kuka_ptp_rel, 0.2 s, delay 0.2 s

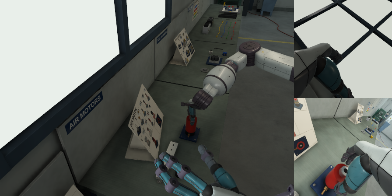R joints 106 43 -107 110 61 -104 143, 658 -238 143, 2 -1 -100, 28 -96 1, 75, tips 21 10 153, 34 105 155, 10 106 155. L joints 31 26 37 134 49 -49 70, 570 454 601, 79 -59 17, -50 -77 -39, 119, tips 21 14 152, 30 -130 154, 6 -130 154. Torso joints 531. Base. Camera 524 792 1003, 32 -75 -58, -93 -37 -2

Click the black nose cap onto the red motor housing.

R: PTP_REL {A1 1.40, A2 0.11, A3 0.43, A4 0.33, A5 1.24, A6 -0.81, A7 -0.48}
R: GRIP(75.0)
L: PTP_REL {A1 0.05, A2 0.01, A3 -0.02, A4 0.02, A5 -0.04, A6 -0.03, A7 0.04}
